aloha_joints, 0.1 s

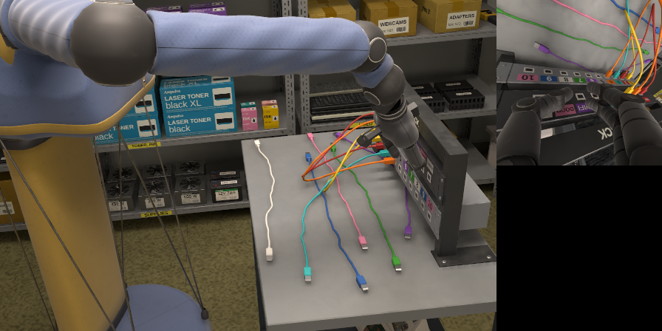R joints 101 46 -111 95 -44 18 23, 887 -179 177, 18 53 -83, -56 75 35, 23, tips 0 -23 177, 15 22 178, -15 22 178. Torso joints 778. Base. Camera 882 -1336 802, -25 83 -49, 96 25 -7
[1.768, 0.809, -1.933, 1.650, -0.772, 0.317, 0.401, 0.15, 0.000, -0.023, 0.177, 0.015, 0.022, 0.178, -0.015, 0.022, 0.178, 0.778, 0.000, 0.000, 0.000]

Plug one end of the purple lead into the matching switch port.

[1.674, 0.859, -1.928, 1.642, -0.641, 0.271, 0.322, 0.15, 0.000, -0.023, 0.177, 0.015, 0.022, 0.178, -0.015, 0.022, 0.178, 0.777, 0.000, 0.000, 0.000]
